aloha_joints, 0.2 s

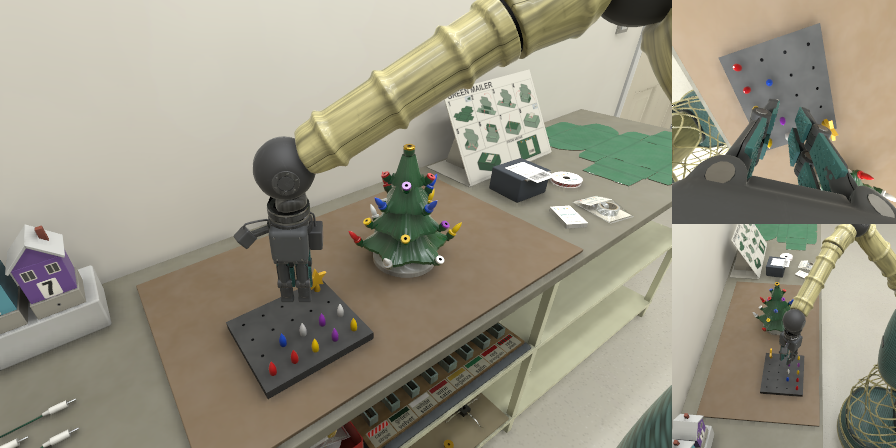R joints 139 -2 55 97 -43 -59 9, 633 213 1004, 8 0 -100, 87 -48 7, 25. Torso joints 522. Base. Camera 126 377 1466, 76 -37 -54, -47 -88 -5
[2.419, -0.027, 0.954, 1.701, -0.743, -1.027, 0.161, 0.22, 0.522, 0.000, 0.000, 0.000]

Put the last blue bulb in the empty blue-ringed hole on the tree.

[2.360, -0.094, 0.965, 1.618, -0.698, -1.051, 0.209, 0.22, 0.522, 0.000, 0.000, 0.000]
